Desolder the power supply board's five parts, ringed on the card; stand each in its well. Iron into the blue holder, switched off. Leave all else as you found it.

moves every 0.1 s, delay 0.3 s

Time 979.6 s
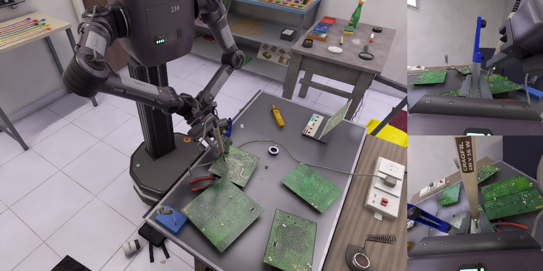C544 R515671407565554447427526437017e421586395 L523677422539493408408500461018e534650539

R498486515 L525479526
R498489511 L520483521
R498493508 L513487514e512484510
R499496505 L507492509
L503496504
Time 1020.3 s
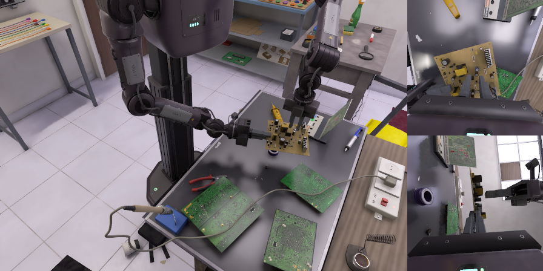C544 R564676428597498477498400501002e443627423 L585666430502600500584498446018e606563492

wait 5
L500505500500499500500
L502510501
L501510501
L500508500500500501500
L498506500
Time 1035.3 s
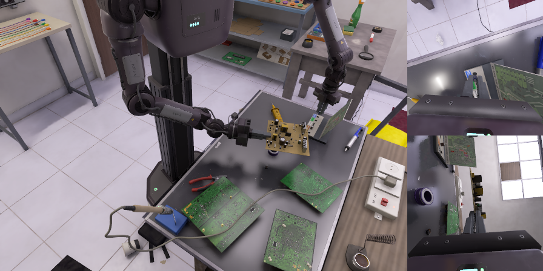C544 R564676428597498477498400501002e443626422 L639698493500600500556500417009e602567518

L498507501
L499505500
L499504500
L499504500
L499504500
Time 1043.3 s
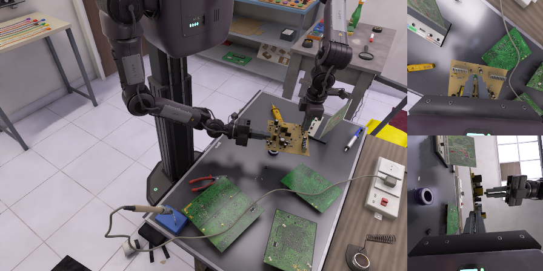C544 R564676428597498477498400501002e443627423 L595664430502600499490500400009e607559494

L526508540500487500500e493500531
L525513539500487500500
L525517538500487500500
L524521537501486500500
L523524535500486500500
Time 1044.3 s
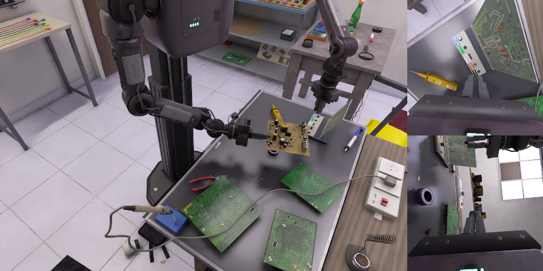C544 R564676428597498477498400501002e443627422 L625680473500600500541500409009e601559522

L506515510500496500500
L502514505
L500513503
L499511501
L498509500
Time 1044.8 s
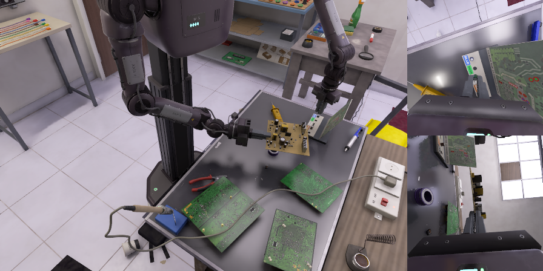C544 R564676428597498477498400501002e442627422 L634692486500600500556500417009e602564521

L499505500e502502492
hold
L499498499
hold
L499499500
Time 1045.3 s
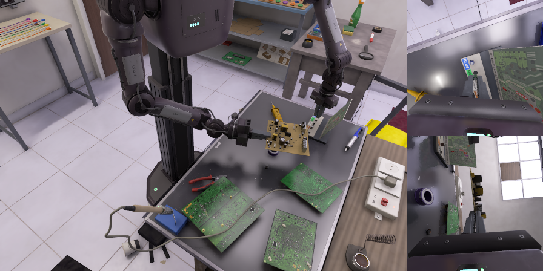C544 R564676428597498477498400501002e442627422 L634698486500600500556500417009e602566516

L499504500500499500500
L498508500
L499508500
L499505500
L499504500
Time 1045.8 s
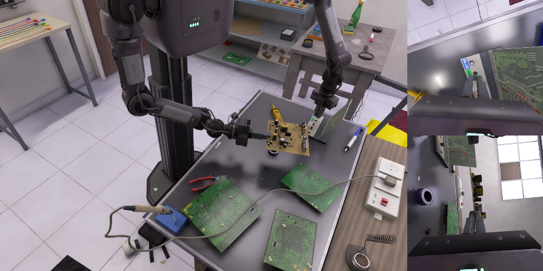C544 R563676428597498477498400501002e442627422 L634699486500600500556500417009e603567516

L499504501
L499504501
L499503500
hold
hold
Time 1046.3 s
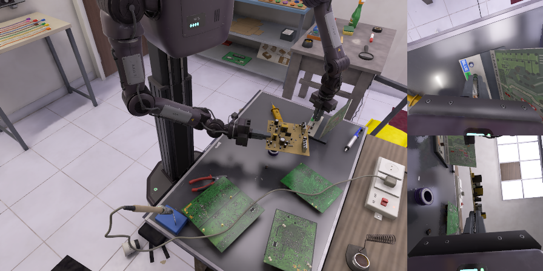C544 R564676428597498477498400501002e442627422 L634703486500600500557500418009e603570513

hold
L499499500499500500509
hold
hold
hold
hold
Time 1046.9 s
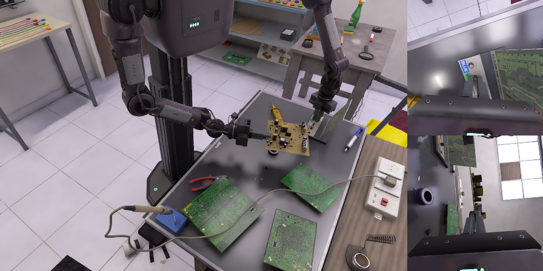C544 R564676428597498477498400501002e442627422 L634704486500600500557500418009e603571513

hold
L498492500
L498479500
L493468495500503499500
L485461486500507499500
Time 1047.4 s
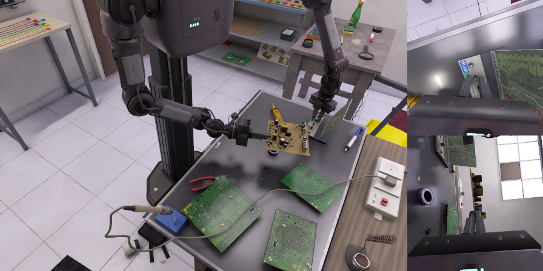C544 R564676428597498477498400501002e442627422 L634704486500600500557500418018e602571513

L478459478500510500500
L474460475501512500500
L473461473501513500500
L473461472500514500500
L472464472500514500495
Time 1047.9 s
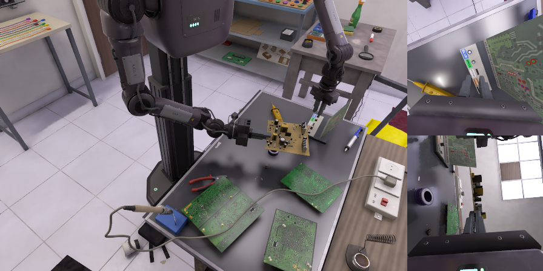C544 R563676428597498477498400501002e442627422 L628687480501600499549499413018e601561523

L470469470500513500500
L468477468501513500500e508496483
L466484465501513500500
L464490463500514500500
L463495462500514500500
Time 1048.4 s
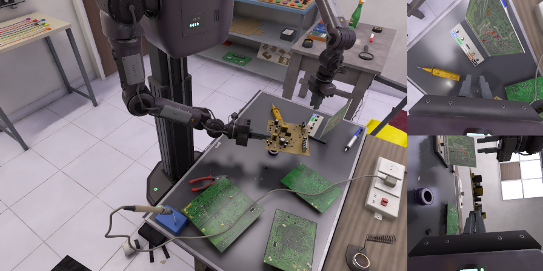C544 R563676428597498477498400501002e443627422 L614667464501600499525499403018e600557526

L462498461500513500500
L462498461500513500500e507504453
L464498464500513500500e504502453
L469498469500511499500
L477501478500507500500
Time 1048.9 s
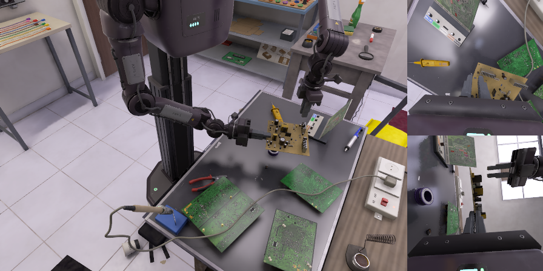C544 R564676428597498477498400501002e443626423 L595662444502600500499500400013e606558507

L486505488499504500500
L494508495499502500500
L498509499
L498507500
L498503500
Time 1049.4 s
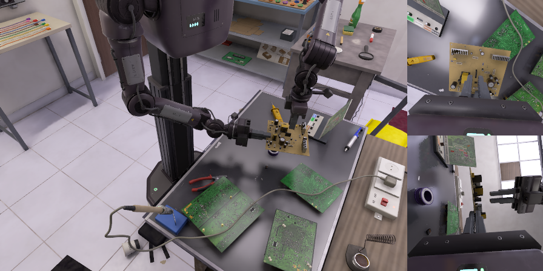C544 R563676428597498477498400501002e443627423 L581663428502600499481500402013e607560489

L499500500
hold
hold
hold
hold
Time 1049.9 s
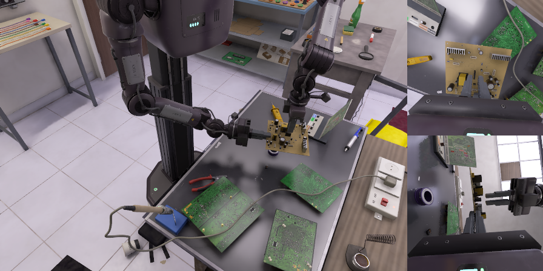C544 R563676428597498477498400501002e443627423 L580667428502600499481499402013e606562487

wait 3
L498504501
L498509501501500500500
L498511501
L498509501
L498506500
L499504500
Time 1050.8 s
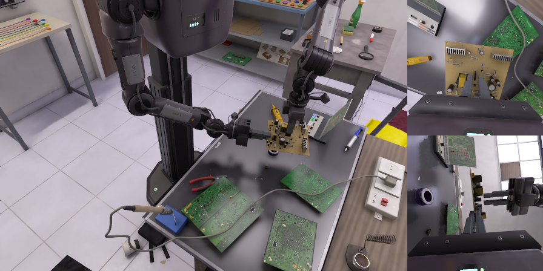C544 R563676428597498477498400501002e443627423 L580669428502600500481500402013e606563487

L499502500
hold
hold
L498499501500500500496
hold
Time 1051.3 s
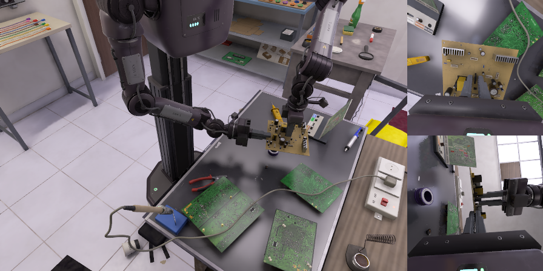C544 R564676428597498477498400501002e443627423 L580672428502600500481500402013e606565486

hold
L499499500
L499499500500500500497
hold
L499500500500500500497
hold
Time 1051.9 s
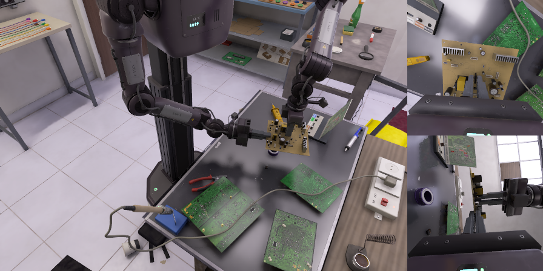C544 R564676428597498477498400501002e443627423 L580672429501600500481500402004e606565486

L499499500
L499499500500500500504
hold
hold
hold
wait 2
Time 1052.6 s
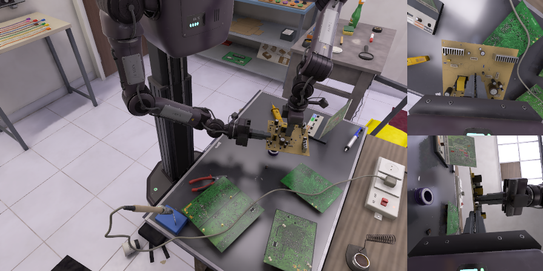C544 R564676428597498477499400501002e443627423 L580673428501600500481500402003e606565486

hold
L499497501
L499494501
L498493500
L498495500
L499497500
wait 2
L499487501
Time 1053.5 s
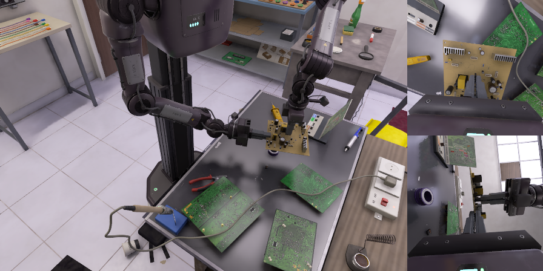C544 R564676428597498477498400501002e443627423 L580671429501600500481500402003e606564486

L501476503500499500500
L510481512500493500500
L520491522500486500500e502492528
L527498529500483500500e500494533
L529502531500482500500e498496534
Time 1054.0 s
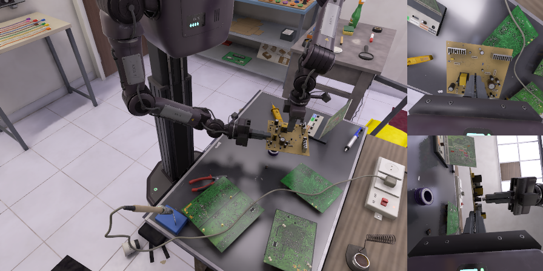C544 R564676428597498477498400501002e443627423 L581665429501600500481500402003e606561489

L529503530500481500500
L529503529500482500500
L528506530500482500500
L527509530500481499500
L526512529500481499500
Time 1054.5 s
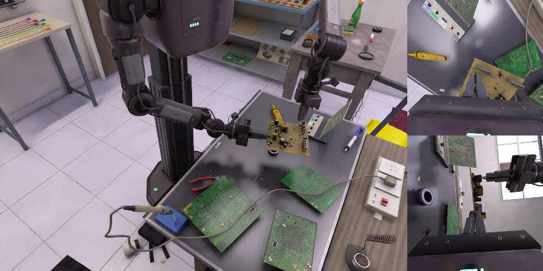C544 R564676428597498477498400501002e443627423 L595664444501600500513500401003e606558507

L526516527500482500500
L525520525500482500500
L524523525500481500500
L523525525500482500500
L523525525500482499500
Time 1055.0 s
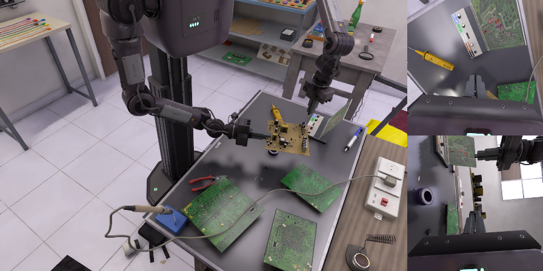C544 R563676428597498477498400501002e443627422 L611671460500600500547500412003e602558520

L522523523500483499500e501505495
L519521521499485500500e502505493
L514518515499488500500
L508515510500493499500
L504514504500496499500
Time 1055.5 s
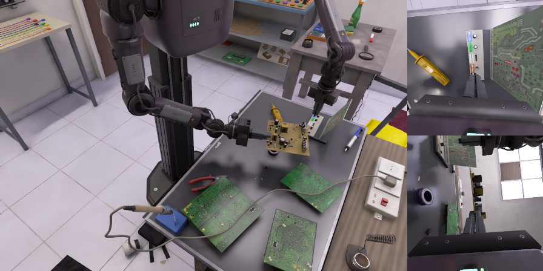C544 R564676428597498477498400501002e443626422 L625685474500600501575500434003e602561521

L501514502
L499513501
L499510501
L498505500
hold
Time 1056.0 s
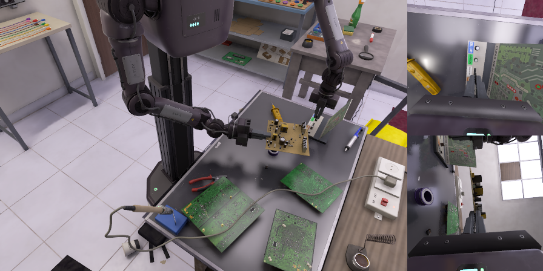C544 R563676428597498477498400501002e443627422 L630695479500600500583500444003e603565517

hold
hold
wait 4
L499504500
L499508500
L498508500
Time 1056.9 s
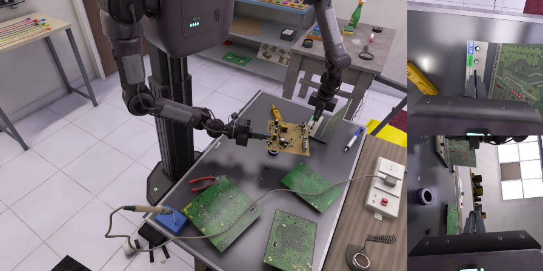C544 R564676428597498477498400501002e443627422 L630698479500600500583500444003e603567515

L499505501
L499504501
L498504500
L498504500
L499503500
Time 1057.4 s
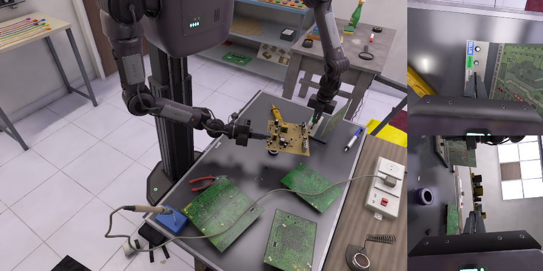C544 R564676428597498477498400501002e443627422 L630701479500600500583500444003e603570513

hold
L499500500
hold
hold
L499499500500500500510
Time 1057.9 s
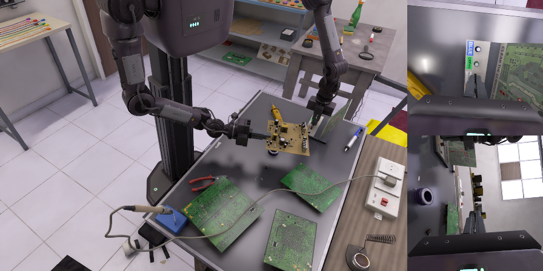C544 R563676428597498477498400501002e443627422 L630704479500600500583500444003e603571512

L499499500500500500509
hold
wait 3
L498492501
L498480500
L494469496500501500500
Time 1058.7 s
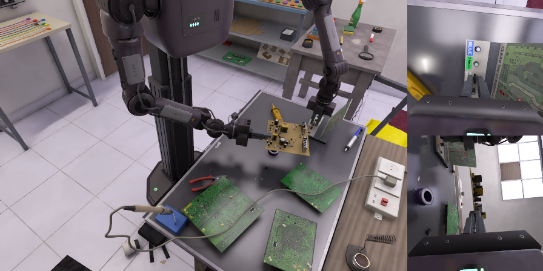C544 R564676428597498477498400501002e443627422 L630704479500600500583500444012e603571511

L484462489500504500500
L476460484500506500500
L472460480500506500500
L470461479501507500500
L470462479501507500500
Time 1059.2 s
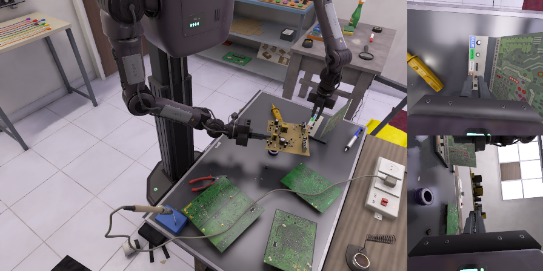C544 R564676428597498477498400501002e443627423 L625689476500600500581500441012e602564519

L469465478500507500506
L467470477500507500500
L464477475500507500500e506496487
L462483473500508500500
L460489471500508500500
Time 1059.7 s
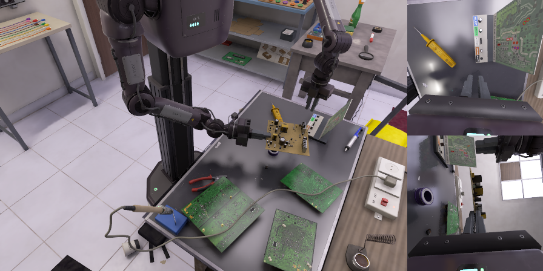C544 R564676428597498477498400501002e443627422 L609669464501600500572499431012e600558525

L457495470500507500500
L457498470500507500500
L457499470500507500500
L460499472500507500500e504507456
L467499477500506500500e501505461
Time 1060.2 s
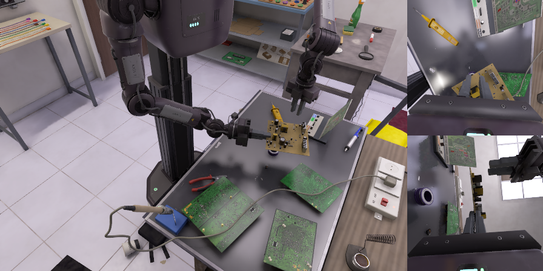C544 R564676428597498477498400501002e443627422 L588663448501600499561499421018e605559513

L477501484500504500500
L486505492500502500500
L493508497
L497509499
L499507500
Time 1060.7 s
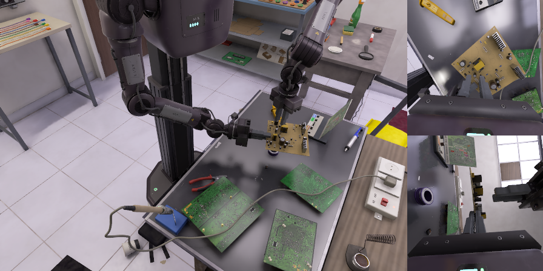C544 R563676428597498477498400501002e443627423 L571663435502600500553499415018e606563492

hold
hold
hold
hold
hold
hold
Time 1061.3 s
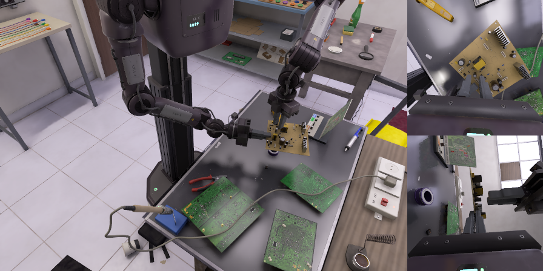C544 R563676428597498477498400501002e443627423 L570667434501600500553499415018e606565490

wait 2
L499504500
L498510500
L498511500
L499508500
L499506501
L499505501
hold
